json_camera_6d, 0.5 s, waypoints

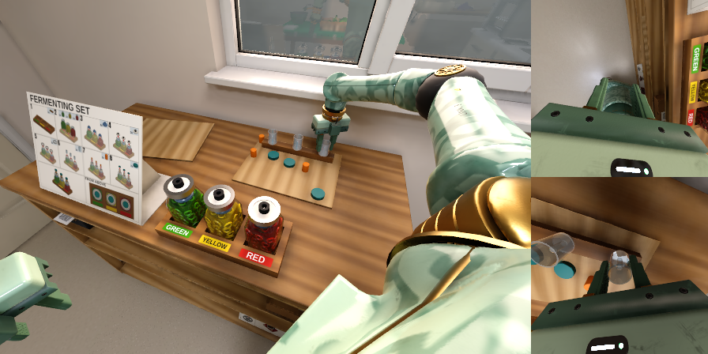R 214 -108 754, 0 71 71, 99 -12 12, 35. L -321 198 298, -12 61 78, 71 -50 50, 40. Base. Head -40 45. Camera 519, 0 -71 -71
{"right": {"position": [0.214, -0.108, 0.754], "rotation": [-0.172, -0.695, 0.698, 0.985, -0.124, 0.120], "gripper": 0.035}, "left": {"position": [-0.321, 0.198, 0.298], "rotation": [-0.698, -0.615, 0.367, 0.705, -0.502, 0.501], "gripper": 0.040}, "base": [0.000, 0.000, 0.000], "head": [-0.697, 0.787]}

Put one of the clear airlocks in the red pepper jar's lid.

{"right": {"position": [0.191, -0.121, 0.691], "rotation": [-0.173, -0.695, 0.698, 0.985, -0.124, 0.120], "gripper": 0.029}, "left": {"position": [-0.321, 0.198, 0.298], "rotation": [-0.698, -0.615, 0.367, 0.705, -0.502, 0.501], "gripper": 0.040}, "base": [0.000, 0.000, 0.000], "head": [-0.697, 0.787]}
